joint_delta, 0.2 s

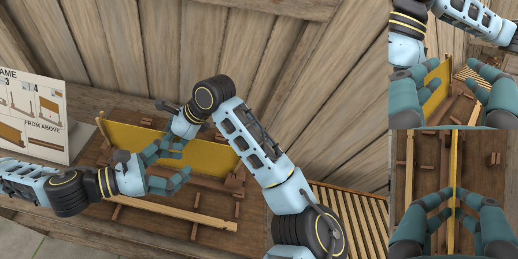R joints 83 33 -64 90 96 -89 52, 516 -55 208, 4 44 -90, 100 6 7, 0, tips 19 -6 131, 19 7 130, -19 5 130, -19 -9 130. L joints 59 34 -71 136 7 -42 149, 405 -111 282, 54 -84 -3, -84 -54 0, 40, tips 18 28 131, 19 -28 131, -19 -28 131, -19 28 131. Torso joints 671. Base. Camera 189 -160 679, 62 8 -78, 22 -97 7

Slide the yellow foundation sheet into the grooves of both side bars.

R500500499499500501499500t500499500i500501500m500501500r500499500 L500500500499500501500500t500500500i500500500m500499500r500500500 B500500500
